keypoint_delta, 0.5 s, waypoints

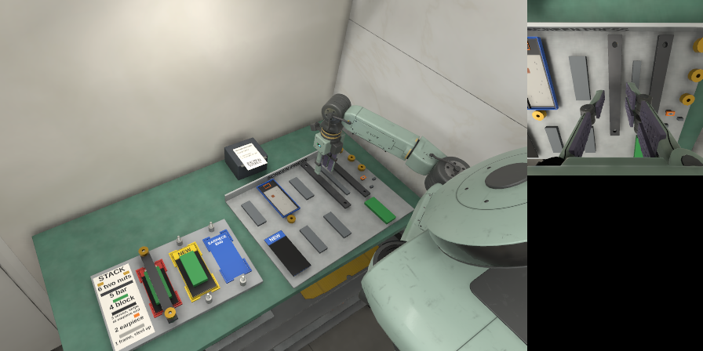R 241 933 916, 0 100 0, 82 0 57, 34. Base. Camera 1021, 3 73 68, 100 -4 0

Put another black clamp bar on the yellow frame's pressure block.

R511516484 B500500500
